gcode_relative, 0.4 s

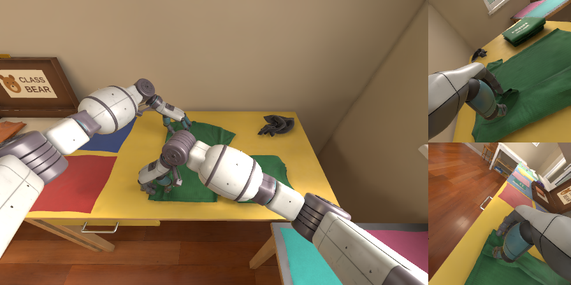R 530 212 788, 0 -4 -100, 0 100 -4, 32, tips 21 32 153, 30 85 154, 6 84 154. L 843 180 793, 0 -4 -100, 0 100 -4, 32, tips 21 -32 153, 30 -84 155, 6 -85 154. Base. Head 0 48. Camera 203 1 1423, 67 0 -74, 0 -100 0

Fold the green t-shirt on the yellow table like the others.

T1 G91 G1 X-0.1 Y-12.9 Z-11.2 A-4.4 B0.1 C-0.2 S32.5
T2 G91 G1 X-1.4 Y-20.1 Z-14.6 A-4.3 B0.1 C0.0 S32.2
